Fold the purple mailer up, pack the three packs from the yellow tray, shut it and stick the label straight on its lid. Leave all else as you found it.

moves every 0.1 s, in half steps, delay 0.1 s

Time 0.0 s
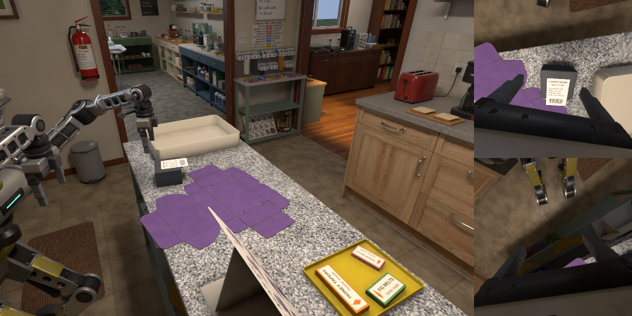C528 R360624431500600500490500599110e355583361 L410626517500600500490500600110e343594533

hold
R500496500 L500496500
R500484500e500484500 L500484500e500484500
R500468500e500466500 L500468500e499466502
R500456500e500456500 L500456500e500456500
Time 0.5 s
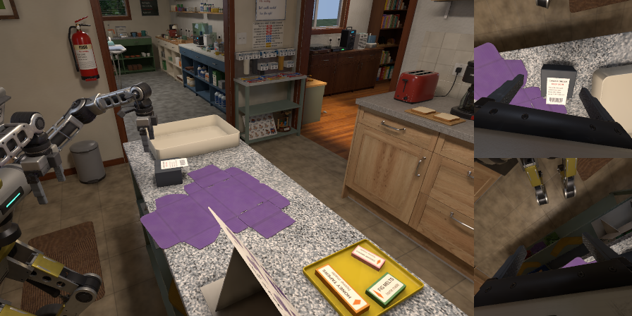C528 R360620431500600500490500599110e355579361 L410622517500600500490500600110e343590533

R500450500e499456502 L500448500e501456496
R500450500e499458502 L500450500e501456496
R498454499e499458502 L500456500e501458498
R500460500e500460500 L500460500e500460500
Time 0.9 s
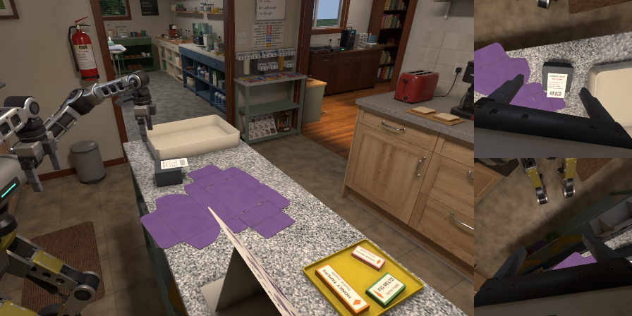C528 R360609431500600500490500599110e355569361 L410611517500600500490500599110e344581533

R500462500e500460500 L500460500e500460500
R500462500e500460500 L500462500e500460500
R500462500e500460500 L500462500e500460500
R500464500e500460500 L500464500e499462502
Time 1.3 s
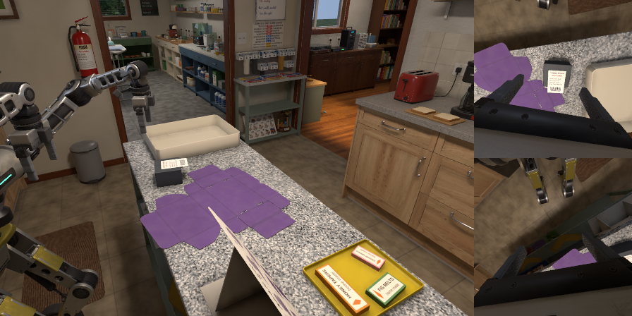C528 R360600431500600500490500599110e354561361 L410603517500600500490500599110e344572533

R500474500e502462499 L500474500e498464506
R500488500 L500488500
hold
hold
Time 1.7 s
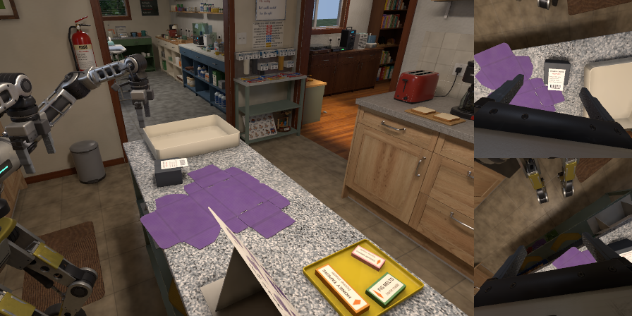C528 R360597431500600500490500599110e355556361 L410599517500600500490500600110e343567533

hold
R500498500 L500498500
R502500499500500500460 L500500500500500500460
R512510487501500496460 L490510493501500496460
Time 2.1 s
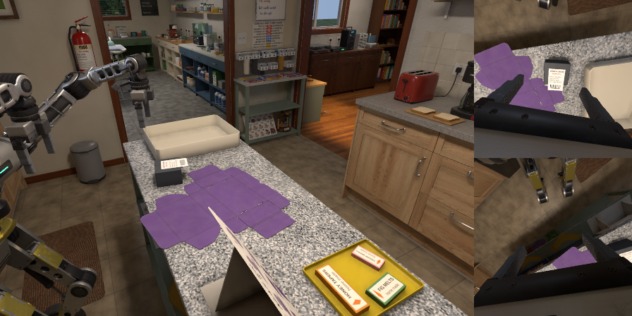C528 R360597431500600500490500599108e355556361 L410599517500600500490500600096e343567533

R525522470500500492460 L477520485500500492460
R540534453501500488463 L465530478501500488470
R554544440502500484500 L456540471502500484500
R558548433501500482500e492536433 L451544466501500482500
